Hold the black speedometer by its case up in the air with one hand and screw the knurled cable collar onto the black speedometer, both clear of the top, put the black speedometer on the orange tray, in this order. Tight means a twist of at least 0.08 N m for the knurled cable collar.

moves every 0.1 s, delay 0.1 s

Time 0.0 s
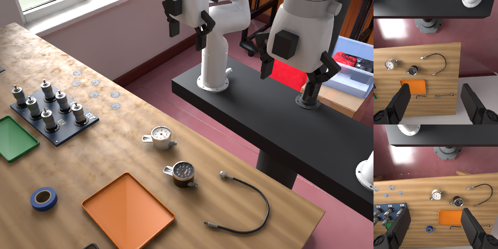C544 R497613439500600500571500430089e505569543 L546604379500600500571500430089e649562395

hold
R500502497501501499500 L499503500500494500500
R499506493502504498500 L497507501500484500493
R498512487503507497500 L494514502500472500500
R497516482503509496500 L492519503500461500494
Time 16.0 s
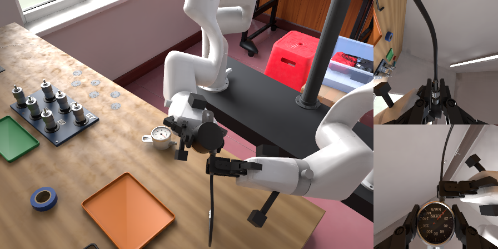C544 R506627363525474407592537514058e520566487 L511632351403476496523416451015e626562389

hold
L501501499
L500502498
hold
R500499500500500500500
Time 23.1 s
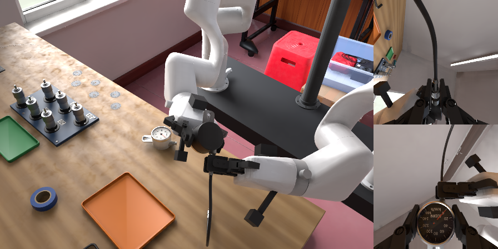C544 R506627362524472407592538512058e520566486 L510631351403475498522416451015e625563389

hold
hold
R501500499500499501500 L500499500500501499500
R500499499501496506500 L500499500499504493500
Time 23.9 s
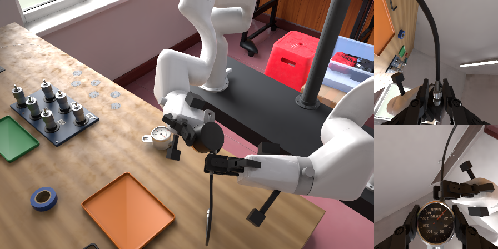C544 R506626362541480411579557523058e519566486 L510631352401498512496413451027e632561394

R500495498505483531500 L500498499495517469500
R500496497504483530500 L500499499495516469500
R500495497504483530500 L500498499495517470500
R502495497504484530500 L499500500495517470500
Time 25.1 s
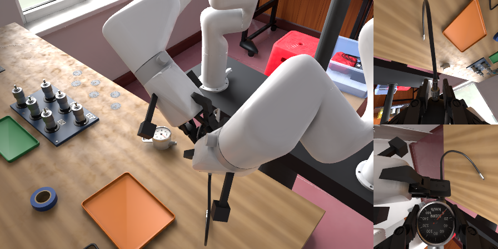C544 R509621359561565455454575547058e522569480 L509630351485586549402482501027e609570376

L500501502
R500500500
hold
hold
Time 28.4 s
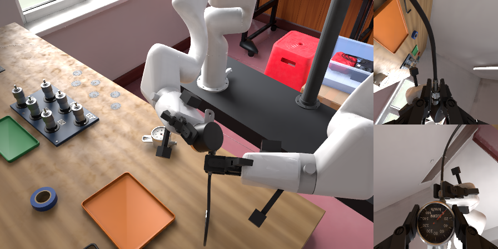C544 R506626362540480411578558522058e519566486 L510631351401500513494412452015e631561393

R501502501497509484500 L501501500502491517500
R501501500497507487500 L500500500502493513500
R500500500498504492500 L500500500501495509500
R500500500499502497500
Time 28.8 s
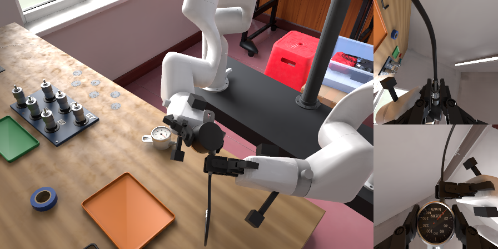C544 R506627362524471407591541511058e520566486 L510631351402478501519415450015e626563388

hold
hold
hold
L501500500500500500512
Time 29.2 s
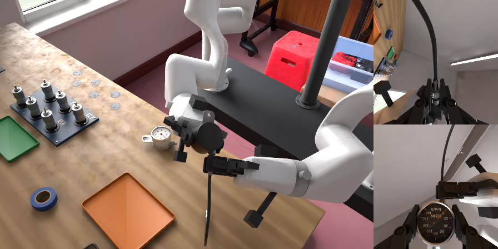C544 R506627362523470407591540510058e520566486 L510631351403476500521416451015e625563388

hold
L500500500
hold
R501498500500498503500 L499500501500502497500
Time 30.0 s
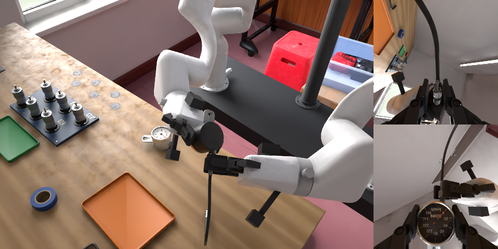C544 R506626362536477410582554519058e519566486 L510631352401493511501413451027e629562391

R499494497505483530500 L500498498494516469500
R500496497505483530500 L500498498494516470500
R500496497505484530500 L499499499494517470500
R502496498505484530500 L499499500495517470500
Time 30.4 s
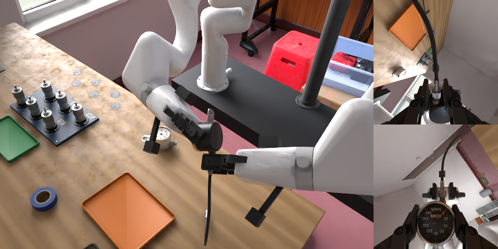C544 R506624361563507423539583540058e519567485 L510630351415540534449422464027e632561394

R503496497505483530500 L499500500495517469500
R503496497505483530500 L500501500495517469500
R504496497505484530500 L500501500495517469500
R504496498505484529500 L500502502495517469500
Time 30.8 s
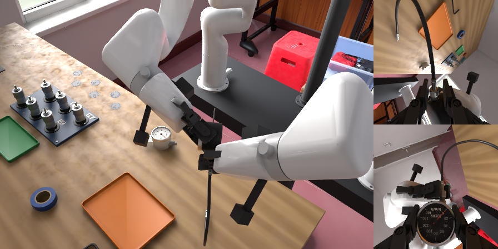C544 R508622360569541441490587549058e519568483 L509630351450573547414451485027e623564386

R505497498505484529500 L500501502495517469500
R504498498504486525500 L501502501496515474500
R503498499502490517500 L501502500498511481500
R502499500501495509500 L501502501499506489500
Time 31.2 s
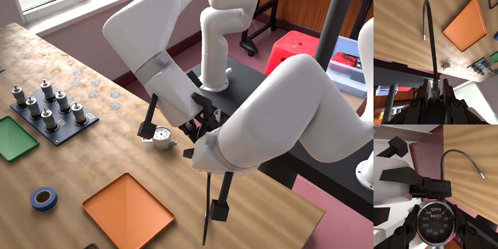C544 R509621359560567456452574547058e522569480 L509630351488587549401484504027e608572375

hold
hold
hold
hold
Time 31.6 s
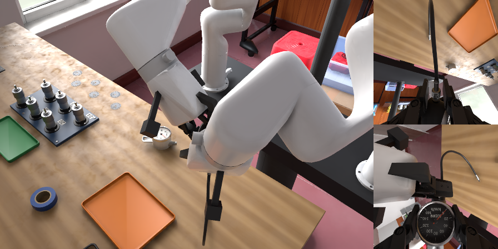C544 R509621359559569457449572546058e522569480 L509631351493587549401488507027e605573374

hold
L500500500500500500473
hold
hold
hold
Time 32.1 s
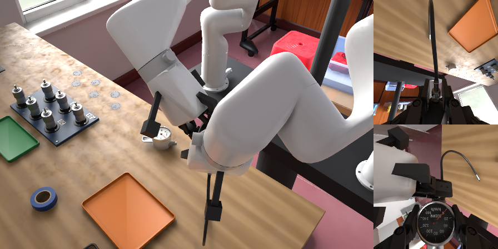C544 R510621359559569457449573546058e522569480 L509631351493587549401488507015e605573374

R499500500500501499500 L500500500501500501500
R498500501499504493500 L500499500502497507500
R497500501498507486500e499499503 L500499500503494514500
R497500502497509483500 L500498501503491518500
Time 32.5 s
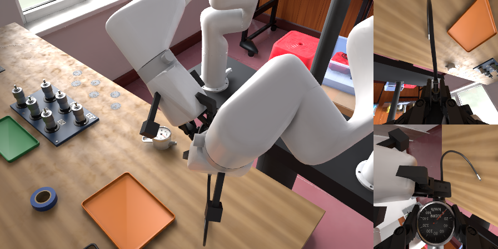C544 R509622359561566456453575547058e522569480 L509631351489586550401484505015e607572375

R498501501498510484500 L501499500503491518500
R498501501498511484500 L501499501503491518500
R497501501498511484500 L501499501503490517500
R497502502497510483500 L501499501503490517500
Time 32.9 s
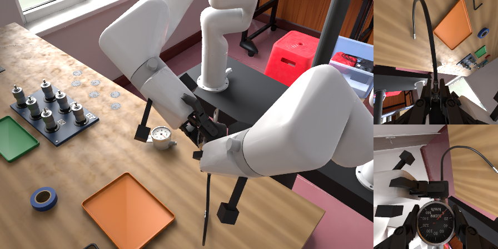C544 R508622359568548445480585549058e520568482 L509631351461577550409460491015e619565382

R497502502497510483500 L501499501503490518500
R497502502497510483500 L501499501503490518500
R498502502498510483500 L501500501503490518500
R497502502497510483500 L500499501502490518500
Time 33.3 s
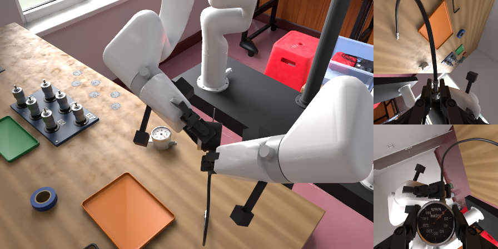C544 R507622360569525432513588546058e519567485 L509631351433560544426437475015e628562390

R498503502497510483500 L501500501502490518500
R498503502497511483500 L501500501503490518500
R498503502498511483500 L501500501503490518500
R498502502497511482500 L501499501503490518500
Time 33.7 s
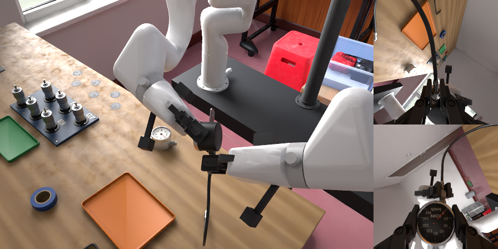C544 R507624361563506422541582539058e518566486 L509631351415539535449422464015e632561394

R498502502497510482500 L501499501503490518500
R498503501497510483500 L501500501503490518500
R498503501497510483500 L500500501503490518500
R499503501496511483500 L500500501503490518500
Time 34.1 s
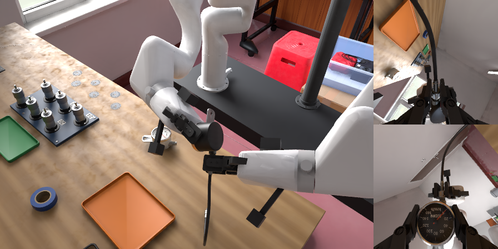C544 R506625361550489414565570529058e518566487 L510631351404515522476414455015e633561394

R500503501496511482500 L500500501503491519500
R501502501496510482500 L501500501503491519500
R500502501496510483500 L501500501503490518500
R500502501497508486500 L500501501503492515500
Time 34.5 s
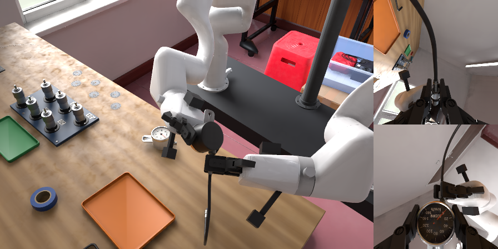C544 R506626362534477409583554517058e519566487 L510631351401492511501413451015e630562392

R500501500497506490500 L500500500502494511500
R500500499498503495500 L500500500501497507500
R500500500499501498500 L501500501501499503500
R499499500
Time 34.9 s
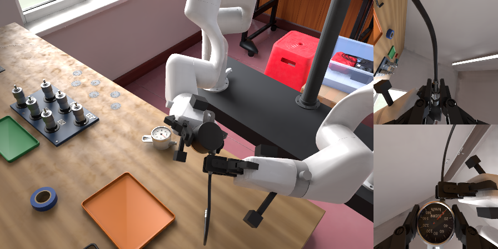C544 R506627362522470407591540508058e521566486 L510631351403476501521416450015e625563388

hold
L501500500500500500512
hold
hold
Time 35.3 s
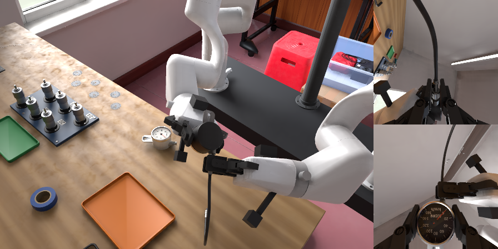C544 R506627363521470407591540508058e520566486 L510631351403476500521416450023e625563388

hold
R502499499500499501500 L499500500500501499500
R501498499501496507500 L499500501499504494500
R500496498502493514500 L500499500498508487500
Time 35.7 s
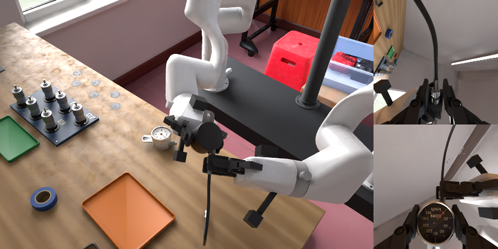C544 R506627362522470407591540509058e520566486 L510631352403476501520416450027e625563388

R498494498503488521500 L500498500497512479500
R499494497505485526500e498500501 L500499500495515473500
R498495498505484529500 L500498499494516470500
R501495498505483530500 L501499498494516469500
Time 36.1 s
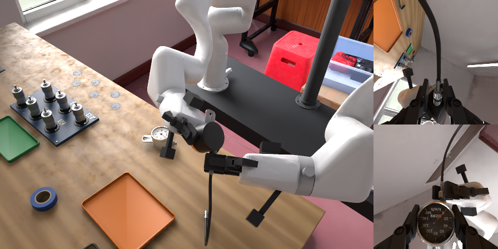C544 R506625361543482411574563523058e519566486 L509631352402503518489413453027e632561393

R501495497505483530500 L499499498494517469500
R499495497506484530500 L499499499494517470500
R501496497506483530500 L499500500495517470500
R503495498505483530500 L500500501495517469500
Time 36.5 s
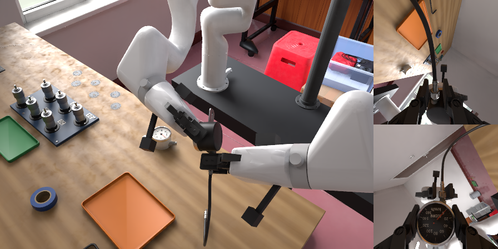C544 R507623360564511424533585541058e519567486 L509630351419545537443425467027e631561393

R504496498505484529500 L500501501495517469500
R504496498505484529500 L500501501495518470500
R504497497505484529500 L500501501495518470500
R505498497505484528500 L500502500495517471500
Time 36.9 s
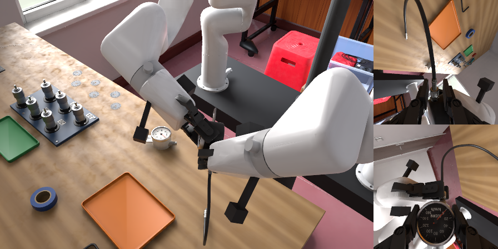C544 R508622360567549445478585549058e520568482 L509630351461578549409460491027e617566380

R505498498504488521500 L500502501496513477500
R502499499503493513500 L501502501498508485500
R501499501501497506500 L501501502
L500500502500502498500
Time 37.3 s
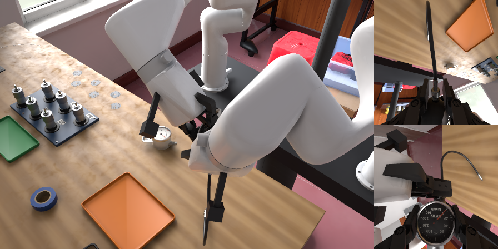C544 R509621359559568457450573547058e522569480 L509630351490587549401486506027e606573374

hold
R500500500
hold
hold
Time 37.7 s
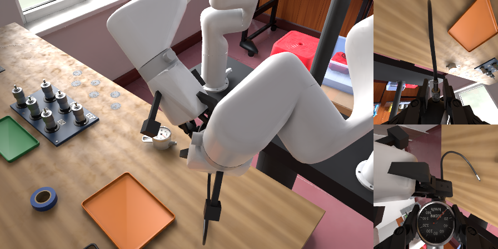C544 R509621359558569457449572546058e522569480 L509630351493587549401487508027e605573374

L500500501500500500473
hold
hold
hold
hold
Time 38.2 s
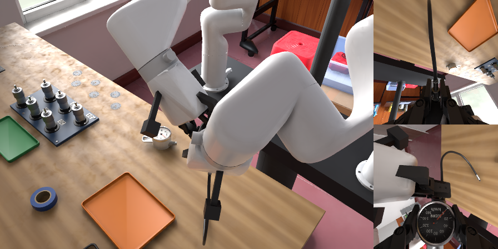C544 R510621359558569457449572546058e522569480 L509630351493587549401488508015e605573374

hold
R499500500499502496500 L500500500501498504500
R498500500498506489500 L499500501503494510500
R498500501497509484500e499498503 L500500502504491515500
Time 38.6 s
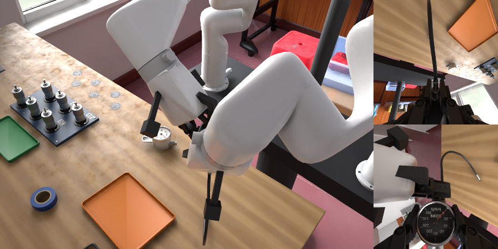C544 R509621359559568456451573547058e522569480 L509630351491586549401486507015e606573374

R498500501497510483500e499498505 L500500502503490517500
R499500501498509484500 L501500502503491518500
R498500501498510484500 L500499502503490518500
R498501501497510483500 L501500502503490517500
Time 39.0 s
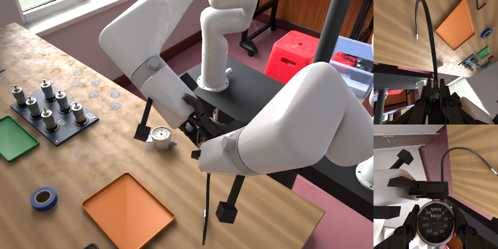C544 R508622359568550446477584549058e520568482 L509630351464579550408463492015e618566381

R498501501497510483500 L501500502503490517500
R498502501497510483500 L500501502503490517500
R498502501497511483500 L501500502503490518500
R498502502497511483500 L501500502503490518500
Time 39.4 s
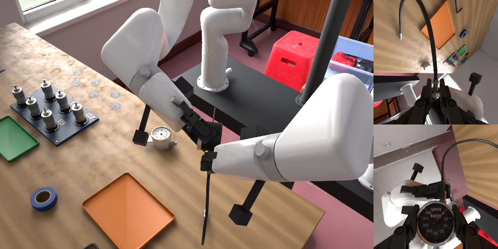C544 R507622360570530435506588548058e519567484 L509630351439565546422442478015e626563388

R498503502497511483500 L501501502503490518500
R498503502497510483500 L500501502502490517500
R498503501497510483500 L500500502502490518500
R498503501497511483500 L500500501503490518500
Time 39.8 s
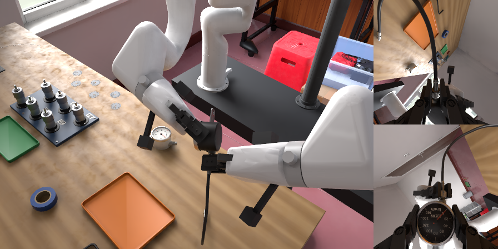C544 R506623361564508423538583540058e518566486 L509631351417543536446424465015e632561394

R499503501497511483500 L500500502503491518500
R499503502497510483500 L500500502503490518500
R499503501497510482500 L500500502503490518500
R499503501497510482500 L500499502503490518500
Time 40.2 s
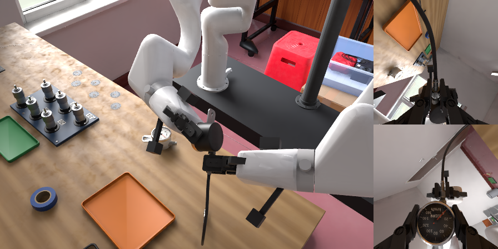C544 R506625361552491415562572531058e518566487 L510631352405519524472415455015e633561395

R500503501497510482500 L500500502502491519500
R500502501497510483500 L500499502502491519500
R501503500497510483500 L500500501503491518500
R501502500497509484500 L500500501503491517500
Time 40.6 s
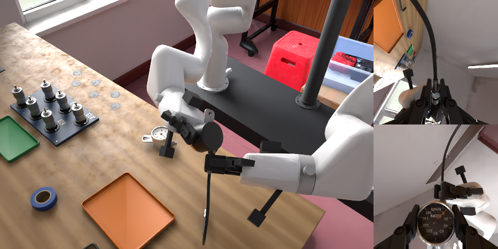C544 R506626362535478409582554518058e520566487 L510631352401493510501413451015e630562392

R500502501497507487500 L499500501502493514500
R500501500498505491500 L499500501501495509500
L500500501501498504500
L500500501
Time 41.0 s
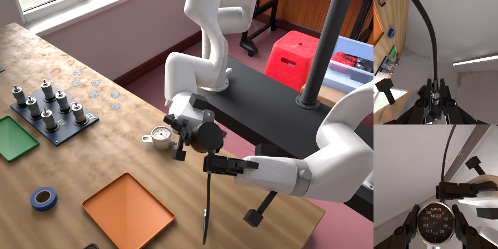C544 R506626362522471407591541509058e520566487 L510631352403477501519416450015e626563389

L499499501500500501500
hold
L500500501
hold
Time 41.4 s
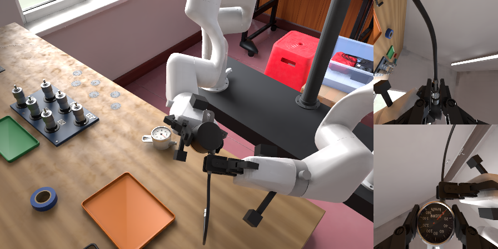C544 R506627363521470407591540508058e520566486 L510631352403476500521416450015e625563388

L500500501500500500512
hold
hold
hold
R501498500500498503500 L500500499499502496500
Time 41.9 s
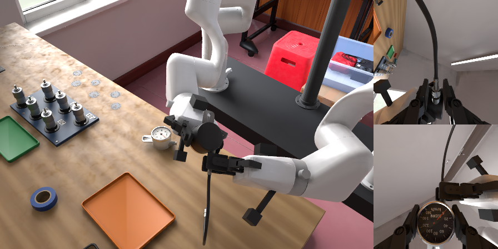C544 R506627362521471407591540508058e521566486 L509631352403476500521416450027e625563388

R500497499501494510500 L500500500498506490500
R498495498502490517500 L500498499497510483500
R498495498504486524500 L500500500496514476500
R500495498505484529500 L500498499495516471500
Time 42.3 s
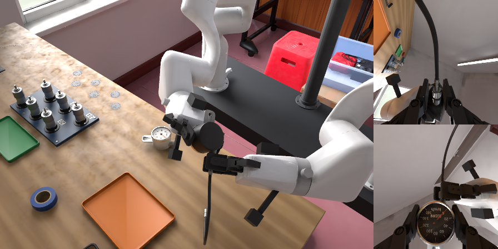C544 R506626362532475409584551515058e520566486 L509631352401489509505413450027e629562391

R499494498505483530500 L500499498495517470500
R500494497505483530500e501501497 L500498498494517470500
R499495497505483530500 L500499498494517469500
R502495497505483530500 L499498499494517469500
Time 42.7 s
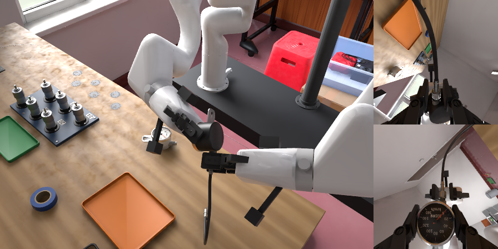C544 R506624361558500418550579535058e518566486 L509631352410530531459418460027e633561394

R502496497505484529500 L499500500495517470500
R503496497506483529500 L500501501495517470500
R504496498505483530500 L500501501495517469500
R503497498505484530500 L500502501495518469500
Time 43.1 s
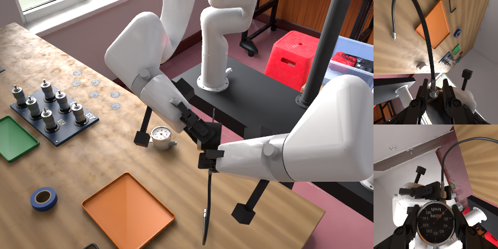C544 R508622360569532436503588548058e519567484 L509630352440565546421442479027e626563388

R505498498505484529500 L500501502495518469500
R505496497504486525500 L501502501496515474500
R503498499503490517500 L501502501497511482500
R502499500502495509500 L501502501499506489500
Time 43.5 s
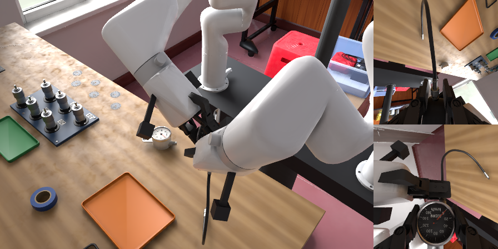C544 R509621359562563454457577548058e521569481 L509630351482585550402478502027e610570376

L500501502500503495500
hold
hold
hold
